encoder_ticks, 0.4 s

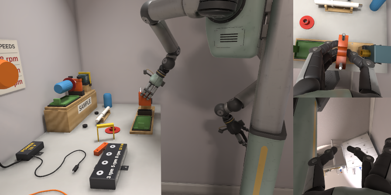R joints -42 15 -28 100 33 -95 87, -41 -223 716, -61 -17 -78, 10 -99 14, 25, tips 0 -22 145, 23 102 129, 0 21 146, -23 101 131. L joints 95 -18 -128 88 -77 -17 -41, 512 -22 963, 49 29 -82, 50 -87 -1, 15, tips 0 17 144, 23 -16 147, 0 -16 147, -23 -16 147. Torso joints 874. Base. Camera -83 851 1241, 54 -80 -27, -83 -56 -1
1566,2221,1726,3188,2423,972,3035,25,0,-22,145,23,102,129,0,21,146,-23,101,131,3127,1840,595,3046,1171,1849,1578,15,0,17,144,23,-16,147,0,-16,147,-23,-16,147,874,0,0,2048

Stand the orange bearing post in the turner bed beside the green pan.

1565,2220,1726,3188,2423,973,3034,25,0,-22,145,23,102,130,0,21,146,-23,103,128,3105,1835,578,3027,1185,1835,1573,0,0,-20,121,23,8,136,0,7,137,-23,8,136,874,0,0,2048
